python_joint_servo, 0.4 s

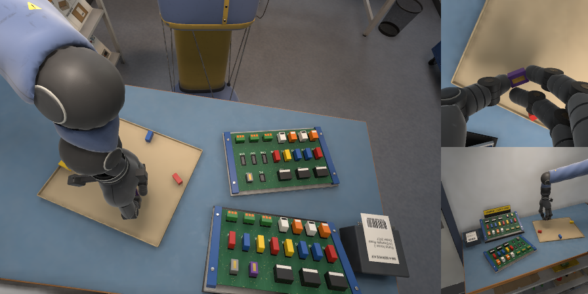R joints 119 33 -126 94 -70 22 -32, 832 -252 92, 0 -1 -100, -100 1 0, 6, tips 0 -15 176, 15 22 179, -15 4 173. Torso joints 593. Camera 986 -112 657, -42 13 -90, 12 99 9
arm.servo_j([2.083, 0.571, -2.191, 1.642, -1.229, 0.392, -0.554])
arm.gripper.move(0.006)
arm.move_thumb(0.000, -0.015, 0.176)
arm.move_index(0.015, 0.022, 0.179)
arm.move_middle(-0.015, 0.004, 0.173)
torso.move(0.593)

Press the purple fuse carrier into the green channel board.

arm.servo_j([2.089, 0.444, -2.123, 1.611, -1.277, 0.467, -0.356])
arm.gripper.move(0.000)
arm.move_thumb(0.000, -0.006, 0.172)
arm.move_index(0.015, 0.003, 0.172)
arm.move_middle(-0.015, 0.006, 0.174)
